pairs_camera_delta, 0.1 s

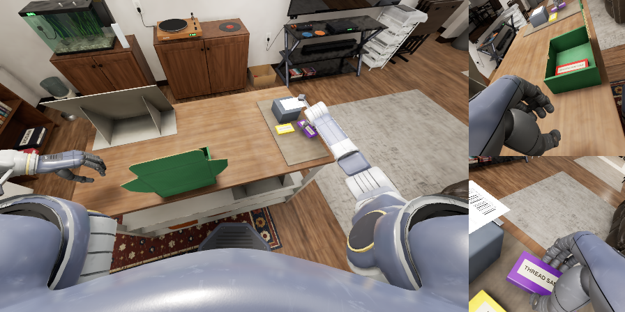R 379 -154 816, -11 32 94, 87 -42 25, 45, tips 16 16 124, 21 76 125, 4 76 125, -13 75 122, -28 73 109. L -487 70 550, 21 55 81, -78 59 -20, 26, tips 15 -26 124, 21 -67 125, 4 -67 125, -12 -67 122, -28 -70 109. Base. Head 0 60. Camera 1483, 0 -51 -86

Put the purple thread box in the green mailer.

R: position x=-4 y=-18 z=-34 rotation rx=-0.2 ry=-0.1 rz=-0.2 grip=-15 thumb thumb_x=+0 thumb_y=+12 thumb_z=-2 index index_x=+0 index_y=-7 index_z=-1 middle middle_x=+0 middle_y=-4 middle_z=-1 ring ring_x=+0 ring_y=-1 ring_z=+0 little little_x=+0 little_y=-1 little_z=+0 | L: position x=+0 y=+0 z=+0 grip=+1 thumb thumb_x=+0 thumb_y=+1 thumb_z=+0 index index_x=+0 index_y=+0 index_z=+0 middle middle_x=+0 middle_y=+0 middle_z=+0 little little_x=+0 little_y=+0 little_z=+0 | base forward=+0 left=+0 turn_left=+0.0 | head pan=+0.2 tilt=-0.1
